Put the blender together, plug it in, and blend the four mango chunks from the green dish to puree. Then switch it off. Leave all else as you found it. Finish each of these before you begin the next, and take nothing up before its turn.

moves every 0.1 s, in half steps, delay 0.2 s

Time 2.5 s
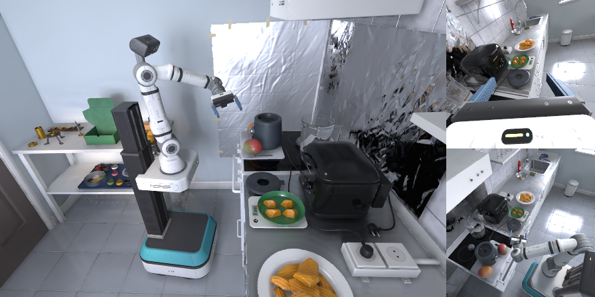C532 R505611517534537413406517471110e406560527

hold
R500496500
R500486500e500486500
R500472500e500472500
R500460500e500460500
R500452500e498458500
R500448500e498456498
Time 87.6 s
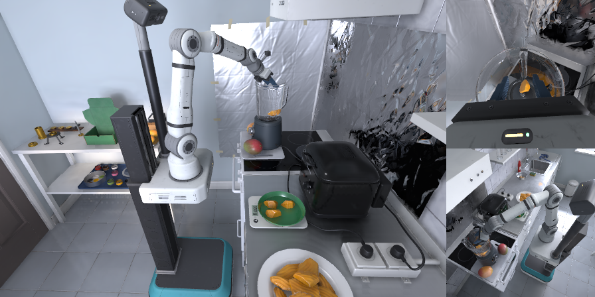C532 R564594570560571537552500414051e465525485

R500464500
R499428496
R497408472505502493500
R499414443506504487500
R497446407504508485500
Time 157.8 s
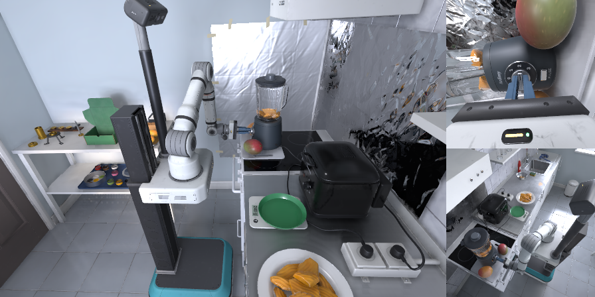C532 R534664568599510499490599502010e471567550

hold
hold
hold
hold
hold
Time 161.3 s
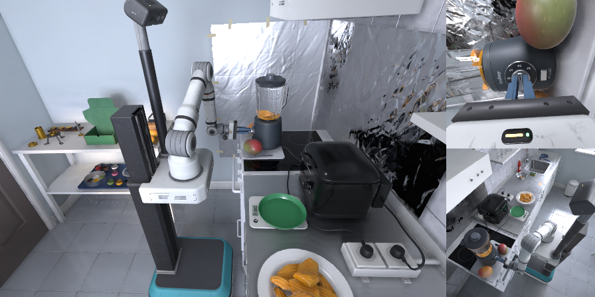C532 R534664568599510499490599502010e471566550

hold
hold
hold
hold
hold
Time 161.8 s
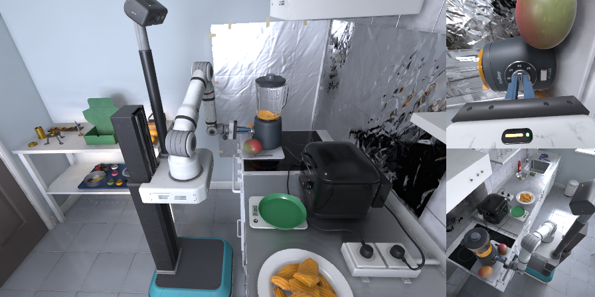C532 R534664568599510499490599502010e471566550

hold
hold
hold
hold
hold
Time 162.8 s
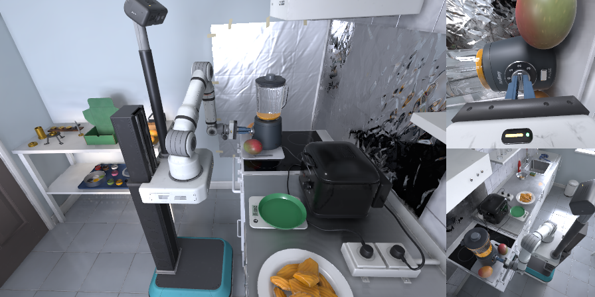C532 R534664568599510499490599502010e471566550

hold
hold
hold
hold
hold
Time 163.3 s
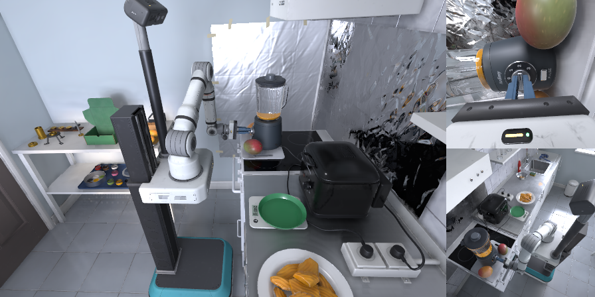C532 R534664568599510499490599502010e471566550

hold
hold
hold
hold
hold
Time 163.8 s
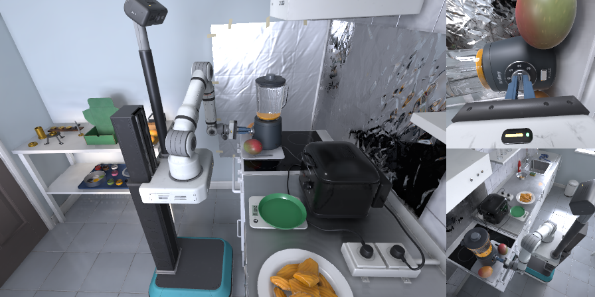C532 R534664568599510499490599502010e471566550

hold
hold
hold
hold
hold
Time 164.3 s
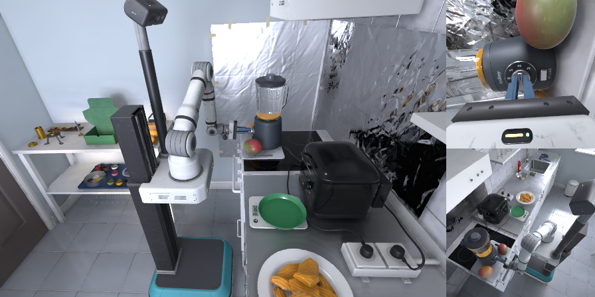C532 R534664568599510499490599502010e471566550

hold
hold
hold
hold
hold
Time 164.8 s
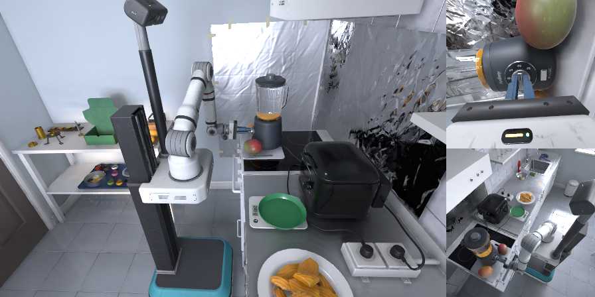C532 R534664568599510499490599502010e471566550

hold
hold
hold
hold
hold
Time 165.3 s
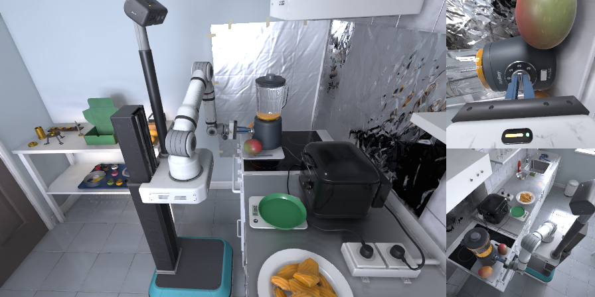C532 R534664568599510499490599502010e471566550

hold
hold
hold
hold
hold
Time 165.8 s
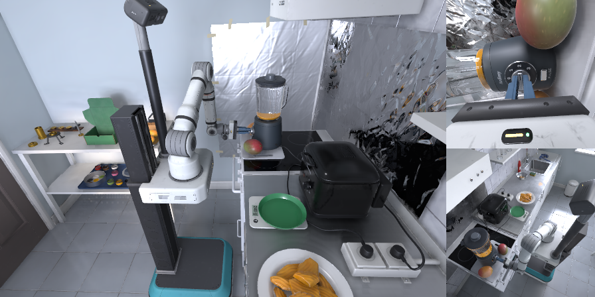C532 R534664568599510499490599502010e471566550

hold
hold
hold
hold
R501496504455492497500
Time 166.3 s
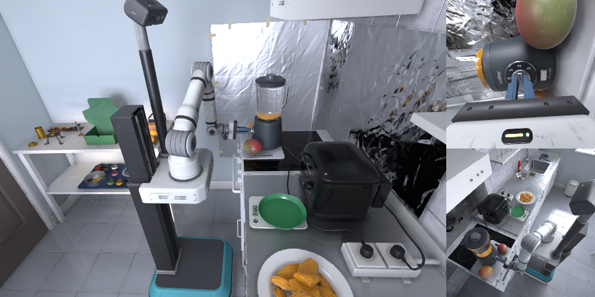C532 R534664568599510499490599502010e471566550

R501496504411488499500
R501496504389486501500
R501498504386486499500
R501498504386486499500
R500498502386488499500
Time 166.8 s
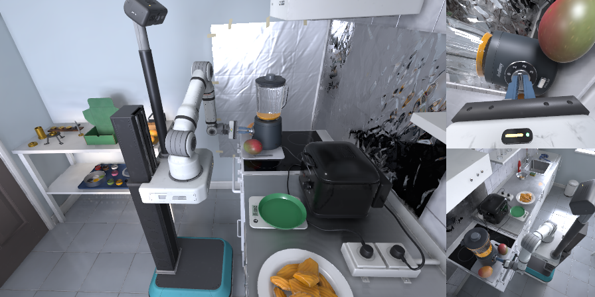C532 R535664568599511499490588453010e471566550

R500498502386488499500
R500498502394488498500
R500500502435492497500
R500500502479496495524
R500500500501498496500
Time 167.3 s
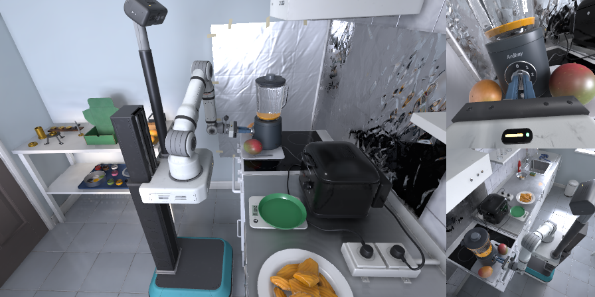C532 R535664569599512498497509400010e471565549

hold
hold
R500498500
hold
hold
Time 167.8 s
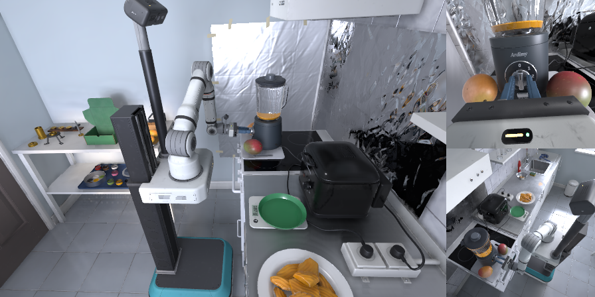C532 R535664569599511499499500400028e471566550

hold
R486498500
R472498501
R458496501
R451492500
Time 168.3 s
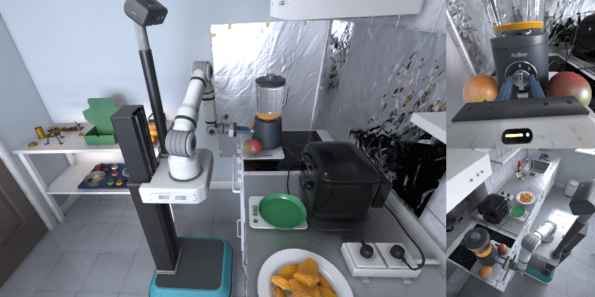C532 R534664569599510499499500400034e470566550

R433476501
R417462500
R411454499
R417456500
R433464499
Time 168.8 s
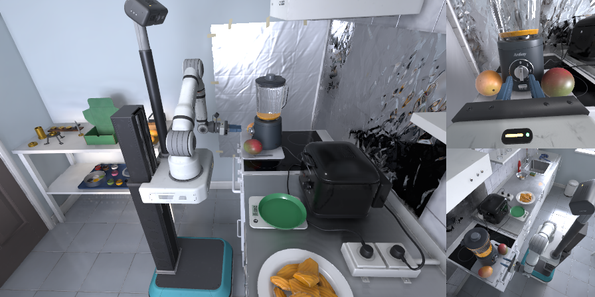C532 R518659569599510499499500400034e458561549

R449472500
R472484501
R490494500
hold
hold
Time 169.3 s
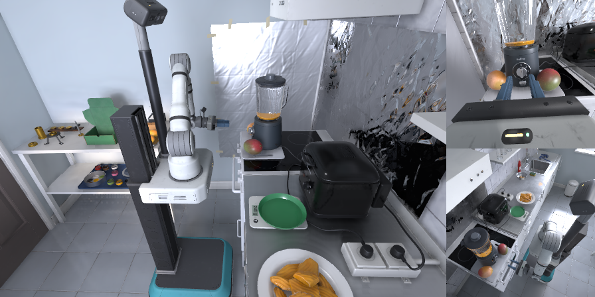C532 R502650569599510499499500400034e446554544

hold
hold
hold
hold
hold
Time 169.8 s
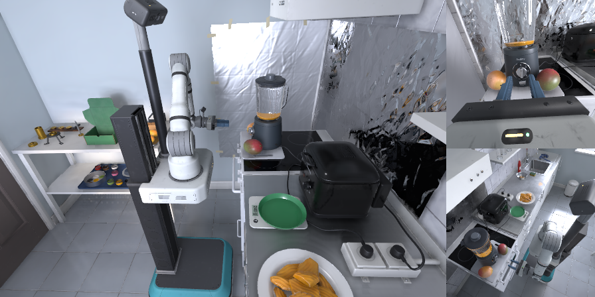C532 R502650569599510499499500400034e445554544

hold
hold
hold
hold
hold
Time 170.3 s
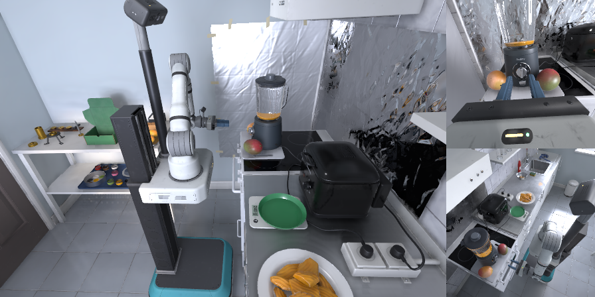C532 R502650569599510499499500400034e445554544

done
